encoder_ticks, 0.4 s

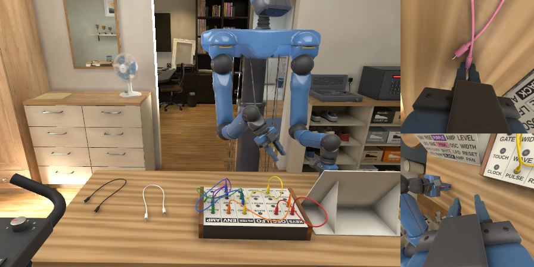R joints -17 10 120 29 -102 8, 480 19 980, 23 57 -79, 44 -79 -44, 34. L joints 5 4 104 0 -108 97, 455 251 812, 0 0 -100, 98 21 0, 11. Torso joints 667. Base. Camera 1521 -324 1469, -94 0 -35, -1 100 1
1853,2159,3418,2379,886,2142,34,2109,2094,3233,2048,820,3148,11,667,0,0,2048

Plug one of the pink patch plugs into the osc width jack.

1853,2158,3419,2379,886,2142,34,2111,2091,3257,2050,812,3146,0,667,0,0,2048
